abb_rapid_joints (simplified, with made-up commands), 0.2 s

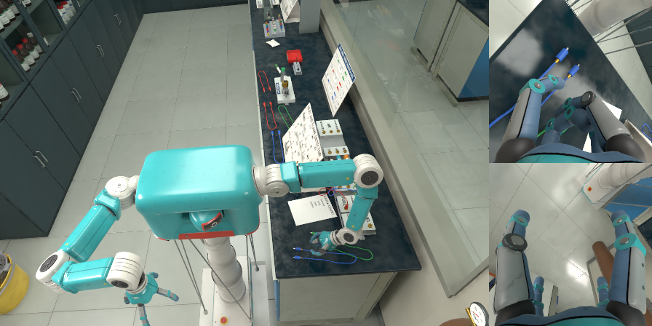R joints 86 40 -46 102 99 -115 -8, 401 -120 1290, 0 0 -100, 0 100 0, 126, tips 0 -73 123, 72 0 123, 0 72 123, -72 0 123. L joints 0 100 -73 110 -33 39 -137, 80 435 923, -16 -64 -75, 2 -77 64, 0, tips 0 -17 96, 20 0 123, 0 17 69, -20 0 123. Torso joints 614. Base. Camera 731 227 2226, -67 -5 -74, 3 100 -8
T_ROB_R: MoveAbsJ [86.0,39.8,-46.3,102.4,99.2,-114.9,-7.6], v10, fine, tool0;
T_ROB_R: g_MoveTo 126.1;
T_ROB_R: Set_thumb [0.0,-72.6,123.2];
T_ROB_R: Set_index [72.4,0.0,123.3];
T_ROB_R: Set_middle [0.0,72.4,123.3];
T_ROB_R: Set_ring [-72.4,0.0,123.3];
T_ROB_L: MoveAbsJ [0.3,100.2,-72.7,110.3,-33.4,38.6,-137.2], v10, fine, tool0;
T_ROB_L: g_MoveTo 0.0;
T_ROB_L: Set_thumb [0.0,-16.9,96.3];
T_ROB_L: Set_index [19.6,0.0,123.4];
T_ROB_L: Set_middle [0.0,16.5,69.3];
T_ROB_L: Set_ring [-19.8,0.0,123.1];
Set_torso [613.8];
Set_base [0.0,0.0,0.0];

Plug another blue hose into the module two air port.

T_ROB_R: MoveAbsJ [86.0,39.8,-46.3,102.3,99.2,-114.9,-7.7], v10, fine, tool0;
T_ROB_R: Set_thumb [0.0,-72.5,123.2];
T_ROB_L: MoveAbsJ [-0.9,96.6,-70.2,108.8,-28.3,39.0,-146.1], v200, fine, tool0;
T_ROB_L: Set_thumb [0.0,-23.3,85.2];
T_ROB_L: Set_index [19.7,0.0,123.4];
T_ROB_L: Set_middle [0.0,17.5,78.8];
T_ROB_L: Set_ring [-20.6,0.0,123.0];
Set_base [0.2,0.0,0.0];
